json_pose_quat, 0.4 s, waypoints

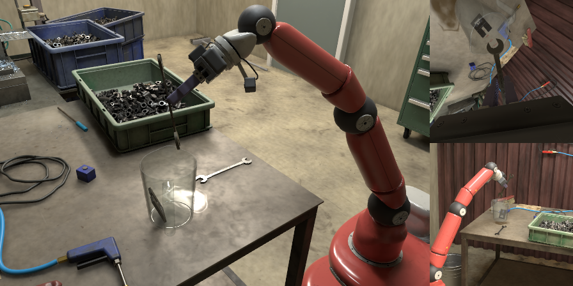R 649 -235 1045, 77 -20 -60, 52 75 42, 14. Camera 1005 372 1359, -52 -68 -51, -80 60 2
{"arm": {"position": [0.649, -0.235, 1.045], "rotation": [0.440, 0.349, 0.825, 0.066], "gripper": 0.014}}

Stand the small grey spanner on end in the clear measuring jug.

{"arm": {"position": [0.689, -0.215, 1.042], "rotation": [0.464, 0.139, 0.872, -0.072], "gripper": 0.000}}
